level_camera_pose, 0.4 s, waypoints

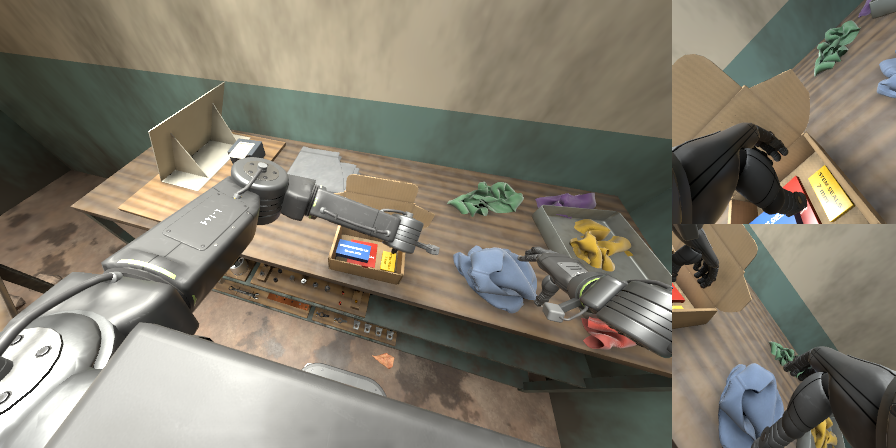R 422 459 200, 16 98 14, 8 -16 98, 81, tips 12 -10 103, 17 87 105, 3 89 105, -11 90 102, -24 87 86. L 172 556 356, 0 100 0, -25 0 -97, 49, tips 12 -10 105, 18 -71 106, 3 -72 105, -11 -70 102, -23 -71 92. Base. Head 15 53. Camera 1487, 0 80 61, 100 0 0
R605615300516598514508484598081t500500500i500500500m500500500r500500500l500500500 L543639339500600500475500403049t500500500i500500500m500500500r500500500l500500500 B500500500 E500500

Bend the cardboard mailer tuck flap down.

R587620309498594533484467593080i500502499m500501500 L540637340504600500475501403042t500495499i500505500m500505500r500502500l500501500
